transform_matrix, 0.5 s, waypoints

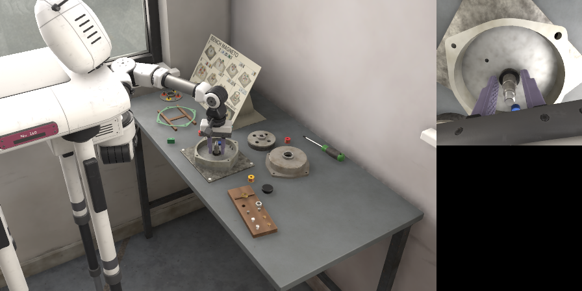R 619 18 42, 0 0 -100, -79 61 0, 35. Base. Camera -118 -1211 1065, 42 70 -57, 85 -52 0
matrix: -0.614 -0.789 -0.003 0.619 -0.789 0.614 -0.003 0.018 0.004 0.000 -1.000 0.042; gripper: 0.035
base: 0.000 0.000 0.000

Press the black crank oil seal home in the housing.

matrix: -0.625 -0.781 0.002 0.619 -0.781 0.625 0.000 0.018 -0.002 -0.002 -1.000 0.048; gripper: 0.021
